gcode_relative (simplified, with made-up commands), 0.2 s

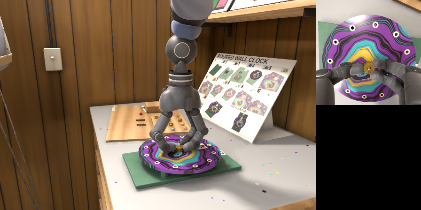R 620 -240 45, 0 0 -100, 99 12 0, 15, tips 0 -21 158, 15 17 160, -15 16 160. Camera 385 -804 337, 29 92 -27, 95 -30 0

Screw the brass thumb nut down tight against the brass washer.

G91 G1 X1.0 Y0.0 Z0.3 A0.1 B0.2 C17.1 S24.4
M100 (thumb) 0.0 -3.3 0.1
M100 (index) 0.0 5.5 0.1
M100 (middle) 0.0 5.2 0.2
